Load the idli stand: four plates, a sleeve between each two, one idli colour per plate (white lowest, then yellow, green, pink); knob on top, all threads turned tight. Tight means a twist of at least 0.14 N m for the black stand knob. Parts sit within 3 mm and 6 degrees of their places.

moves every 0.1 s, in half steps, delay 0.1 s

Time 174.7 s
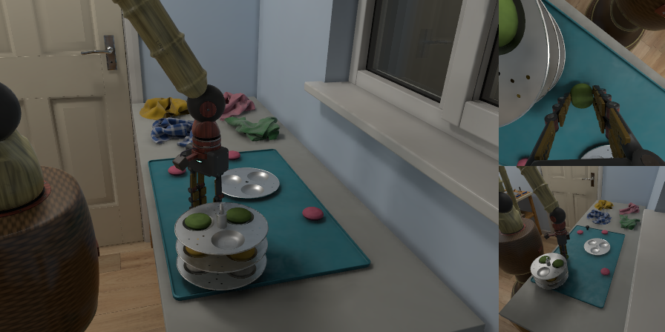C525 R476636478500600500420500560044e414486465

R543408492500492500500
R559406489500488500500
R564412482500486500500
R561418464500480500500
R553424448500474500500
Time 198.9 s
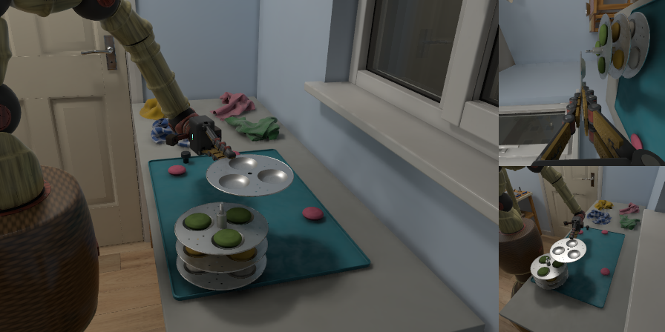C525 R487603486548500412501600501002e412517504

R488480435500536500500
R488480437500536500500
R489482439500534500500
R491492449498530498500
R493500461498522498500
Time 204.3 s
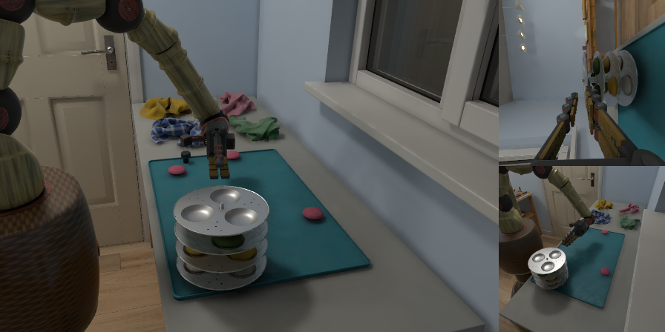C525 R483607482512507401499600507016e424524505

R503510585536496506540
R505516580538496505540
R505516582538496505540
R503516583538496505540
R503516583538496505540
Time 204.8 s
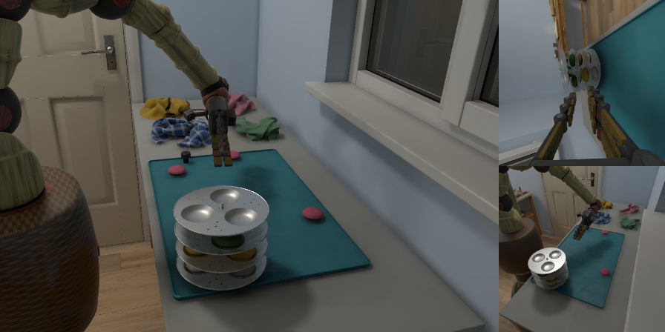C525 R483611505514538409494593537027e419517510

R503514583538496505535
R503514583538496507500
R503514583540496507500
R503516583540496507500
R503514585538496507500
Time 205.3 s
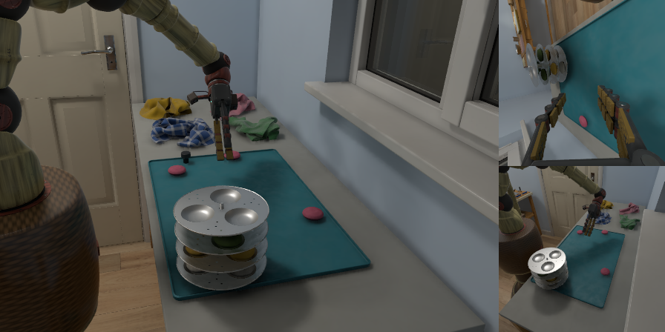C525 R484615528514566427487575565066e416513512

R503516583538494507500
R503516583538494507500
R503514583538496507500
R503514583538496509500
R503514585538496509500
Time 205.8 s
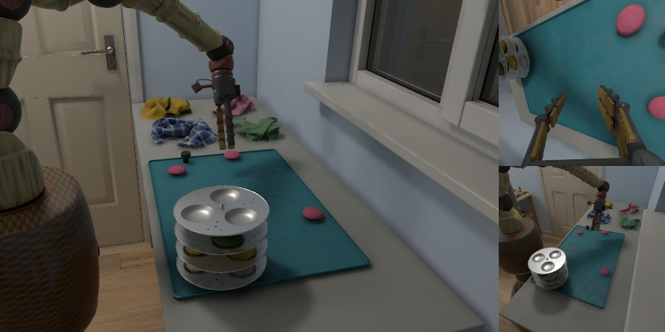C525 R485620551512587453480549585066e416511512

R503514585538496509500
R503514583538496509500
R503514583538496509500
R503516581536496510500
R503524573532496508500
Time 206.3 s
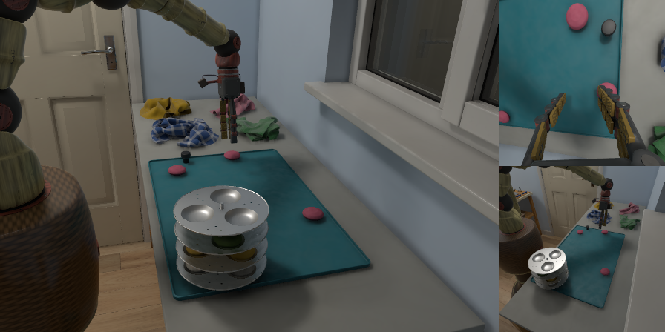C525 R485624574505599484473517595066e418512513

R503534558528496507500
R502534534519498505500
R502526510
R500512498
hold
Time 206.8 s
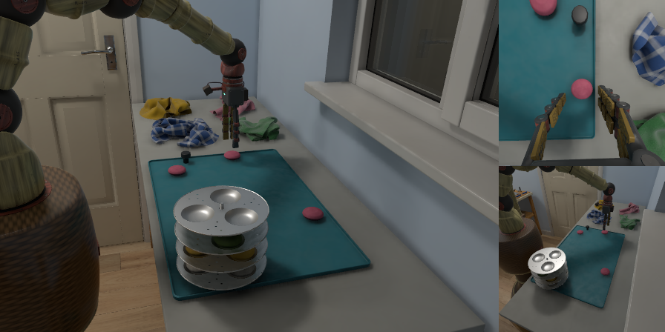C525 R486632586500600499471501596066e422517515

R499498496
hold
hold
hold
R500512498
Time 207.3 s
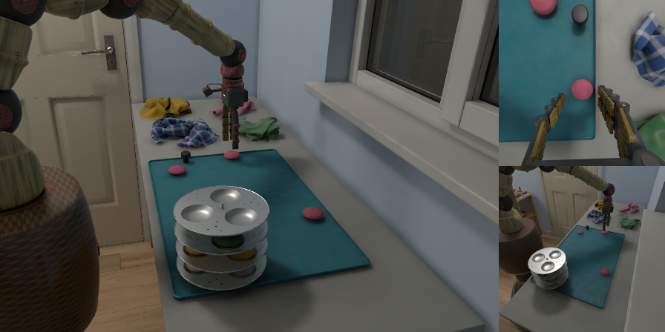C525 R486632585501600500471500596066e422517515

R498530498
R497540496
R500534498
R499524496
R497516496502500500480
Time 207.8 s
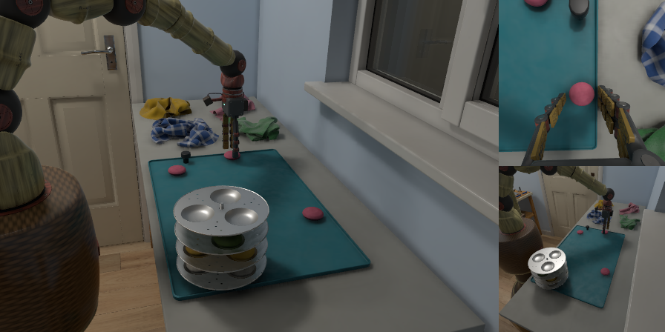C525 R486641586500600500471501596066e423521517

R499508496
Re500538500
R500500498
R498496498500500500500
Re502528502
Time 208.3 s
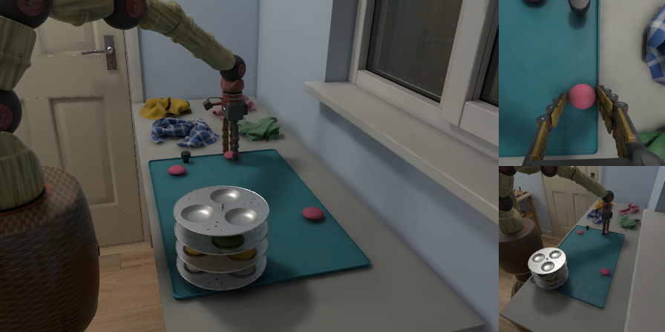C525 R486643585500600500471500596059e423523517

Re502528502
R499496496500500500497
R500496498500500500490
R500498498500500500505
hold
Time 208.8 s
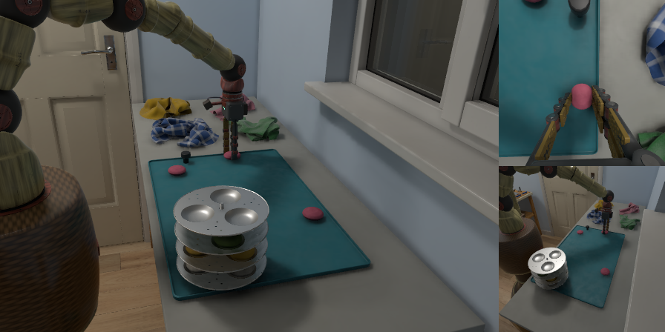C525 R486643585500600500471500596038e423525516

R499496496500500500509
hold
hold
hold
hold
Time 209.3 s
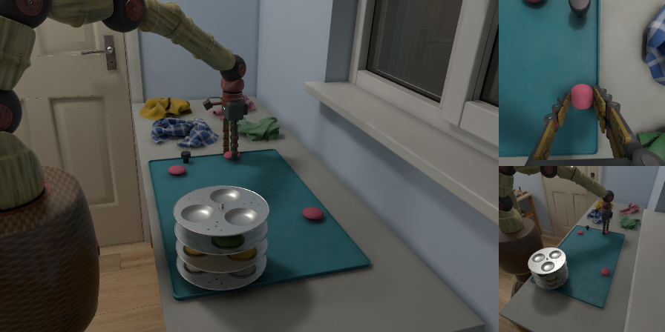C525 R486643585500600500471500596046e423525516

R498496498500500500497
hold
R500496498
hold
R500492498
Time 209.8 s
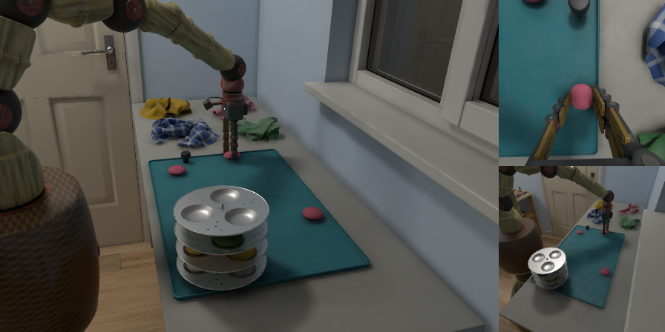C525 R486643585500600500471500596044e423525517

R500480498
R499464494
R497442482
R495428462500498500500
R496428434
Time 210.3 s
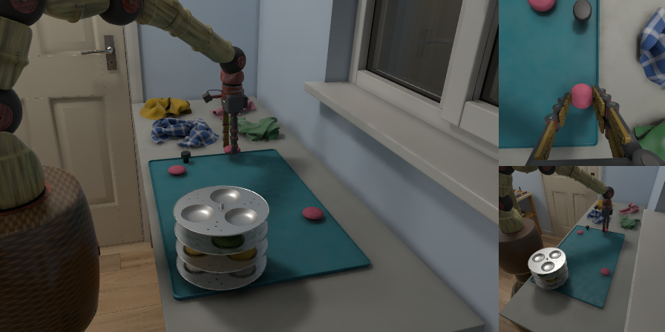C525 R486635583500600500471500596044e422521515

R493442408500496502500
R491454396500496502500
R493460394500496500500
R493464394498496500500
R490462392498496500500
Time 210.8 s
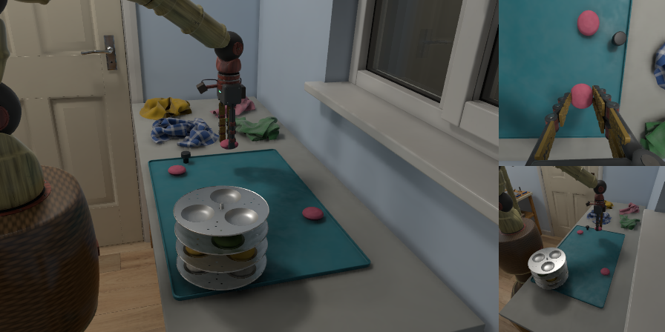C525 R484622559501600501467499595044e415505498

R490462392498496500500
R492462392498496500500
R492464392496496503500
R492466392496496503500
R492468390498496500500
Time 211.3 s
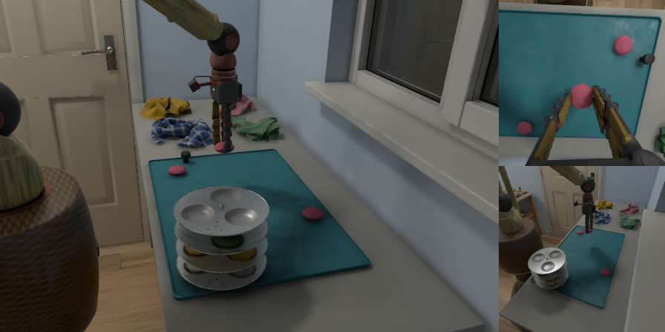C525 R482613531500600501464499593044e406494481

R492468390498494500500
R492468388
R492470390498496500500
R492474390498496500500
R492476388498496500500
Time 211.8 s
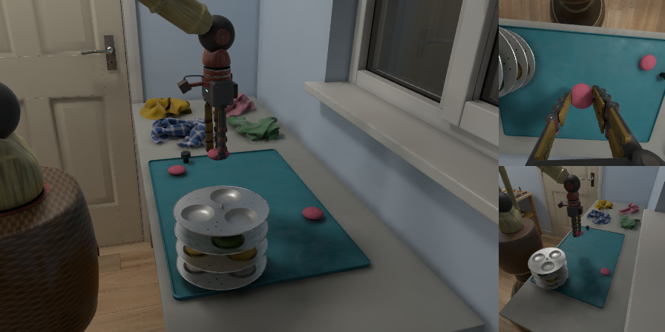C525 R480605503501600501460499592044e395487468

R492476388496496501500
R492478388496496501500
R492480388498494500500
R491480386
R493478385498496500500
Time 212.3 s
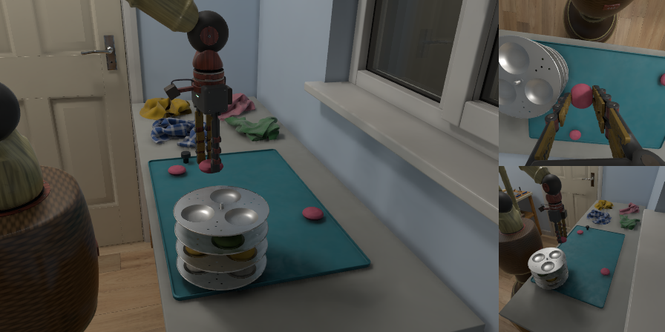C525 R477600474501600502456499590044e386483459

R492480388496496501500
R492480388496496501500
R490482392496496501500
R492486402498496500500
R494494422498496500500
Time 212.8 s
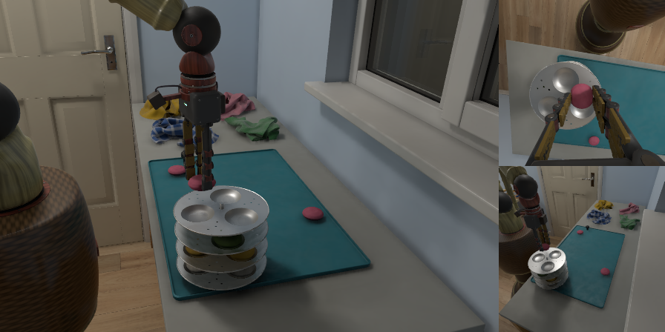C525 R475596445500600501453499588044e382481455

R497504450
R498510476
R498506490
hold
hold
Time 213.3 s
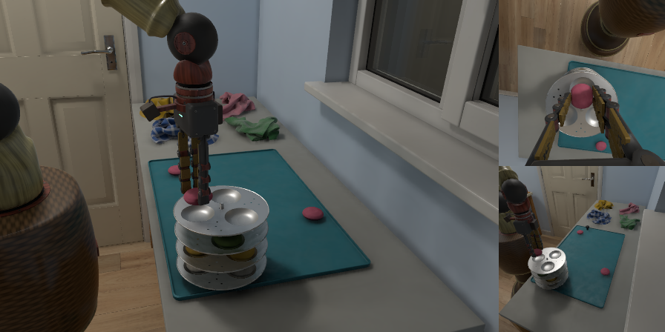C525 R475597436500600501452499588044e383481453

hold
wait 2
R498498502
hold
R496496501
hold
